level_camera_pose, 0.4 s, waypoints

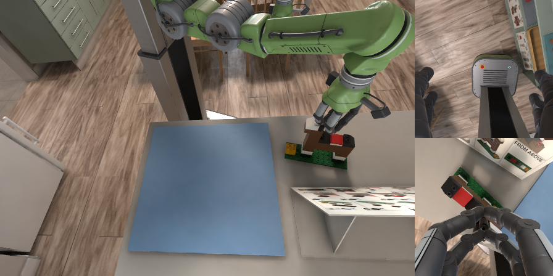R 256 500 352, 0 100 0, -88 0 -48, 0, tips 19 -6 147, 18 7 147, -18 7 147, -18 -6 147. L 220 578 848, 0 100 0, -42 0 -91, 126, tips 18 74 147, 18 -74 147, -18 -74 147, -18 74 147. Base. Camera 1565, -11 83 55, 99 13 0
R564625338500600500412500452000t500500500i500500500m500500500r500500500 L555644462500600500458500409126t500500500i500500500m500500500r500500500 B500500500

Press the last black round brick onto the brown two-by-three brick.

R564623338500600500412500452022t500481501i500517501m500516500r500482501 L555645462
